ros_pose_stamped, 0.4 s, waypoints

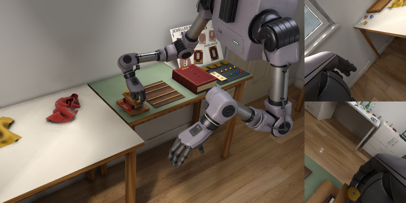R 333 -363 77, -1 2 -100, -32 95 2, 21, tips 15 29 124, 22 64 125, 5 65 125, -11 40 65, -27 38 58. L 370 290 272, 0 0 -100, -100 0 0, 96, tips 15 12 123, 26 -105 124, 5 -106 125, -16 -106 122, -40 -102 103. Base. Camera 796 1020 1039, -30 -78 -55, -94 34 4
right_pose: {position: {x: 0.3329, y: -0.3625, z: 0.0770}, orientation: {x: 0.164, y: -0.986, z: -0.011, w: 0.006}}
right_gripper: {position: 0.0208}
right_thumb: {thumb_x: 0.0148, thumb_y: 0.0288, thumb_z: 0.1237}
right_index: {index_x: 0.0220, index_y: 0.0645, index_z: 0.1248}
right_middle: {middle_x: 0.0050, middle_y: 0.0645, middle_z: 0.1248}
right_ring: {ring_x: -0.0113, ring_y: 0.0399, ring_z: 0.0647}
right_little: {little_x: -0.0271, little_y: 0.0378, little_z: 0.0585}
left_pose: {position: {x: 0.3701, y: 0.2904, z: 0.2717}, orientation: {x: 0.707, y: -0.707, z: 0.000, w: 0.000}}
left_gripper: {position: 0.0960}
left_thumb: {thumb_x: 0.0150, thumb_y: 0.0120, thumb_z: 0.1231}
left_index: {index_x: 0.0259, index_y: -0.1054, index_z: 0.1244}
left_middle: {middle_x: 0.0050, middle_y: -0.1062, middle_z: 0.1253}
left_ring: {ring_x: -0.0161, ring_y: -0.1063, ring_z: 0.1217}
left_little: {little_x: -0.0397, little_y: -0.1020, little_z: 0.1032}
base: {forward: 0.0000, left: 0.0000, turn_left: 0.000}

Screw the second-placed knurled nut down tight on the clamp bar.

right_pose: {position: {x: 0.3327, y: -0.3607, z: 0.0776}, orientation: {x: -0.110, y: -0.994, z: -0.012, w: -0.001}}
right_gripper: {position: 0.0043}
right_thumb: {thumb_x: 0.0176, thumb_y: 0.0485, thumb_z: 0.1170}
right_index: {index_x: 0.0210, index_y: 0.0553, index_z: 0.1221}
right_middle: {middle_x: 0.0050, middle_y: 0.0552, middle_z: 0.1206}
right_ring: {ring_x: -0.0113, ring_y: 0.0399, ring_z: 0.0606}
right_little: {little_x: -0.0271, little_y: 0.0378, little_z: 0.0544}
left_pose: {position: {x: 0.3699, y: 0.2904, z: 0.2718}, orientation: {x: 0.707, y: -0.707, z: 0.000, w: 0.000}}
left_thumb: {thumb_x: 0.0150, thumb_y: 0.0119, thumb_z: 0.1231}
base: {forward: 0.0001, left: -0.0001, turn_left: 0.000}
